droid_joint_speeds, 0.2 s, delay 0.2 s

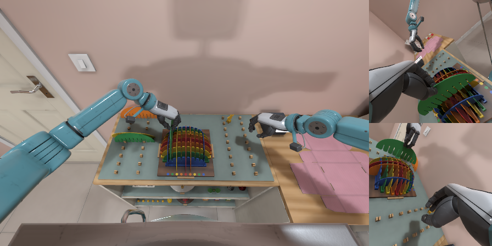R joints 61 71 -89 104 80 -21 -9, 449 -298 215, 11 9 -99, 77 63 14, 20, tips 15 30 124, 21 64 125, 4 64 125. L joints 50 24 -54 81 81 -69 -51, 464 56 229, 0 -7 -100, -2 100 -7, 0, tips 15 -40 124, 22 -52 125, 4 -54 125. Torso joints 476. Base. Head 0 52. Camera 100 0 726, 61 0 -79, 0 -100 0

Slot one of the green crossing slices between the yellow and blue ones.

[0.00, 0.00, 0.00, 0.00, 0.00, 0.00, 0.00, 0.79, 0.000, 0.000, 0.000, 0.000, 0.000, 0.000, 0.000, 0.000, 0.000, -0.05, -0.02, -0.01, -0.08, -0.01, 0.05, -0.09, 1.00, 0.000, 0.000, 0.000, 0.000, 0.000, 0.000, 0.000, 0.000, 0.000, 0.000, 0.000, 0.000, 0.00, 0.00, 0.00]
